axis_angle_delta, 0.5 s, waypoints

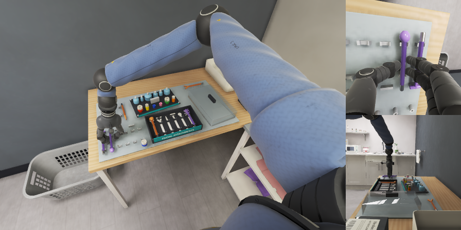R 723 76 35, 1 21 -98, 6 98 21, 10, tips 0 -17 177, 15 15 179, -15 15 179. Camera 132 -34 754, 63 -26 -73, -38 -93 0

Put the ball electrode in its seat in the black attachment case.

position: 0.0 0.0 0.0; gripper: 0.0; thumb: 0.0 0.7 -0.2; index: 0.0 -0.7 -0.2; middle: 0.0 -0.6 -0.2
